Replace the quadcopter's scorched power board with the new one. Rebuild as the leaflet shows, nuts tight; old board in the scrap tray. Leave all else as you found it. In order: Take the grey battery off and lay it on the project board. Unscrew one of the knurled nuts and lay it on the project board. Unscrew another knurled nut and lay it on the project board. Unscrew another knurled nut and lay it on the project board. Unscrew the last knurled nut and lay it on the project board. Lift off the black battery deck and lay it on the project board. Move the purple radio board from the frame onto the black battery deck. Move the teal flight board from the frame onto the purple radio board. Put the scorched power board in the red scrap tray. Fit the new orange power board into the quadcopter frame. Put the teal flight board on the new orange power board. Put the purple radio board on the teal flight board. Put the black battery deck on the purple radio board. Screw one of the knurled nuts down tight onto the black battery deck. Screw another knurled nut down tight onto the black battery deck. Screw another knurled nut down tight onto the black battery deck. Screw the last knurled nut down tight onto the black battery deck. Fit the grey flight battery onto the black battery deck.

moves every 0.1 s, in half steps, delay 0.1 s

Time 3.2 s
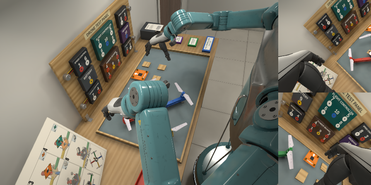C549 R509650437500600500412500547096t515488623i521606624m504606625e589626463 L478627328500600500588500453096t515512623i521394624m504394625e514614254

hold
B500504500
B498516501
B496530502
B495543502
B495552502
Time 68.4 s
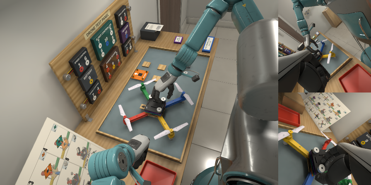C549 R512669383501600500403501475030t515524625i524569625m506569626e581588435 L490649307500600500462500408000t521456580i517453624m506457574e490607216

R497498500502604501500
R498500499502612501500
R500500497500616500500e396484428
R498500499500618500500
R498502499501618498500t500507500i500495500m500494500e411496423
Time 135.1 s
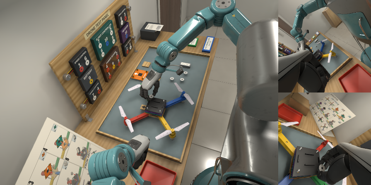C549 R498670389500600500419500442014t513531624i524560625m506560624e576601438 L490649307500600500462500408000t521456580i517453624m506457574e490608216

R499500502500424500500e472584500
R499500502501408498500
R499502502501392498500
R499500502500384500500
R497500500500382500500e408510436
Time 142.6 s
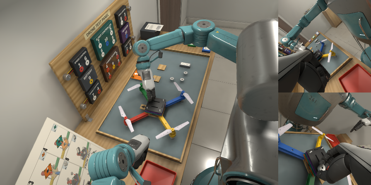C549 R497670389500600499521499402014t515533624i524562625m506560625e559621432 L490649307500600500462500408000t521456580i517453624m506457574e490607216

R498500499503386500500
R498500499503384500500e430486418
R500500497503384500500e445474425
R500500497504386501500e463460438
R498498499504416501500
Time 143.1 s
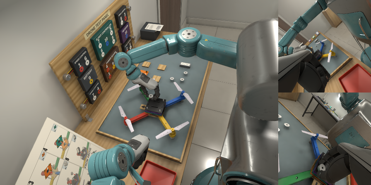C549 R497670389500600498598500480013t514532624i524562625m506560625e538615409 L490649307500600500462500408000t521456580i517453624m506457574e490607216

R498494499504460498500e488482477
R499492502
R500488500t499506498i499495499m500497499
R500484500502500501500e503480497
R500484500t500507498i499496499e501478496
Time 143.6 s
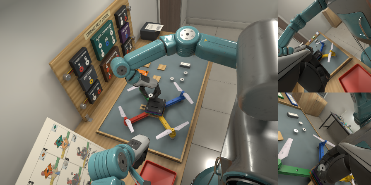C549 R497668388501600500600499498014t513532624i524561625m506560626e537612407 L490649307500600500462500408000t521456580i517453624m506457574e490607216

R500488500e500486497
hold
hold
hold
R508486515500518500500
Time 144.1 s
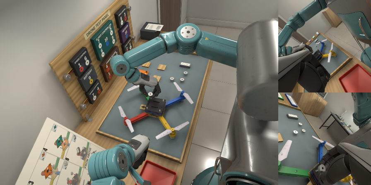C549 R497666389500600500600500498014t513532624i524561625m506560626e537609406 L490649307500600500462500408000t521456580i517453624m506457574e490607216

R518476531500540500500
R532482553500570500500e549490569
R543492567500594500500t502508498e576490593
R550498578500606500500e599496603
R551500579500608500500t503510497i499495498m500496498e614500598
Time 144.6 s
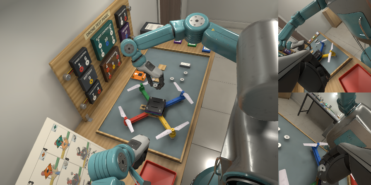C549 R506662403500600500576501435014t513532624i524561625m506560626e553607426 L490649307500600500462500408000t521456580i517453624m506457574e490607216

R551500579500608500500t502511497i499494498e626502587
R550498578500610500500m500495498e634504573
R551500579498610499500e644504558
R551500579497608500500e647508542
R551498579500608500500e644514527
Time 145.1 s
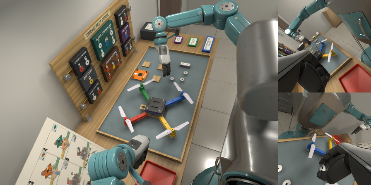C549 R520662424500600500484500401014t514532624i524561625m506560625e590608444 L490649307500600500462500408000t521456580i517453624m506457574e490607216

R551500579500608500500e642518511
R550506578500608500500
R548516574500604500500
R535556555500578500500
R520592532500546500500
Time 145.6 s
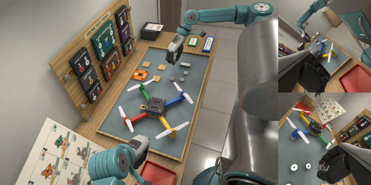C549 R532668443500600500411500454014t514532624i524561625m506560625e622616443 L490649306500600500462500408000t521456580i517453624m506457574e490607215

R508600515500520500500
R505586504500506500500
R502558501
R500532500t501508498i499495499m500497499
R500514500t500503500i500498500m500499500
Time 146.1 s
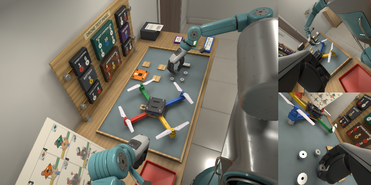C549 R533687445500600500408500462014t514532624i524561625m506560625e622620444 L490649307500600500462500408000t521456580i517453624m506457574e490607216

Rt500499500i500501500m500501500
Rt500499500i500501500m500501500
Rt500498500i500502500m500502500
Rt500498500i500503500m500503500
Rt500494500i500506500m500507500
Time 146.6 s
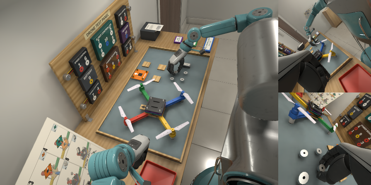C549 R533687445500600500408500462019t514529624i524564626m506563626e622620444 L490649307500600500462500408000t521456580i517453624m506457574e490607216

Rt501494500i500506500m500508500
Ri500505500
hold
Rt501499500
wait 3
R500472500
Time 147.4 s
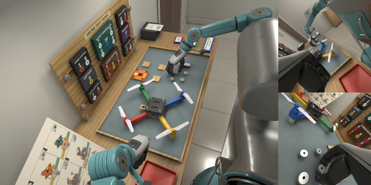C549 R533687445500600500408500462032t515524624i524570626m506570626e622620444 L490649307500600500462500408000t521456580i517453624m506457574e490607216

R498444499
R500424497500502500500
R497418495500506500500t500498500i500502500m500502499
R486432473498528499500t500492500i500508500m500508499
R475452448498552499500t500487500i500513500m500513500
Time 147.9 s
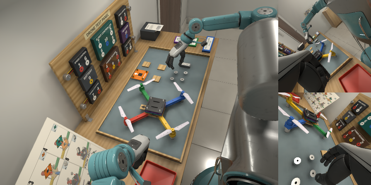C549 R533671444500600500406500466034t515523624i524571626m506571625e625618443 L490649307500600500462500408000t521456580i517453624m506457574e490607216

R469470435500564500500t500483500i500517500m500517500
R468488432500566500500t500481500i500518500m500518500
R469498435499566502500t500481500i500517500m500517500
R467500433500568503500t500487500m500512500e429466513
R465502429500572503500
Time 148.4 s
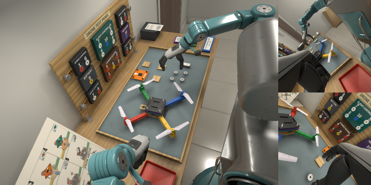C549 R525666427500600500403500524084t515497625i524596626m507596626e615613445 L490649307500600500462500408000t521456580i517453624m506457574e490607216

R464500428499576502500
R460502420499582502500
R457502412500588503500e301454448
R452502405502596501500e295466417
R451502399500602500500e311468386
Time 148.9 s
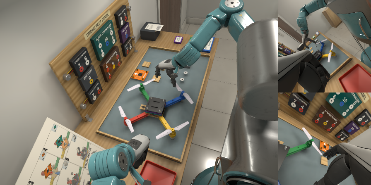C549 R514666405499600501445499584091t515494624i524599626m507600625e569601435 L490649307500600500462500408000t521456580i517453624m506457574e490607216

R453504398500600500500e343456361
R456502406503592500500e381462359
R465498421502576501500e420474381
R477502444502552501500e451492418
R484500469500530500500e476500457
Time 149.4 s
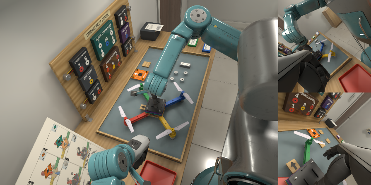C549 R504667383501600502519498598091t515494624i524599626m507600625e542594408 L490649306500600500462500408000t521456580i517453624m506457574e490607216

hold
R500502497499502502500
hold
R499500502
hold
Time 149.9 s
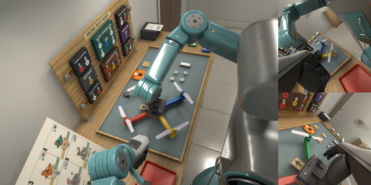C549 R502667379501600502533498594091t515494624i524599626m507600625e539594402 L490649307500600500462500408000t521456580i517453624m506457574e490607216

hold
R500498503
hold
hold
hold
